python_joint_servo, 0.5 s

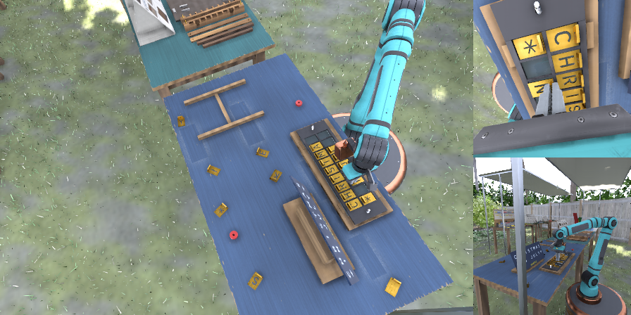R joints -32 -22 125 0 77 137, 373 192 904, 0 0 -100, 96 -26 0, 3. Base. Camera 904 352 1918, -22 -44 -87, -80 60 -10
arm.servo_j([-0.554, -0.378, 2.179, -0.003, 1.343, 2.391])
arm.gripper.move(0.003)
base.move(0.000, 0.000, 0.000)

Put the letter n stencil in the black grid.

arm.servo_j([-0.555, -0.374, 2.195, -0.003, 1.324, 2.392])
arm.gripper.move(0.000)
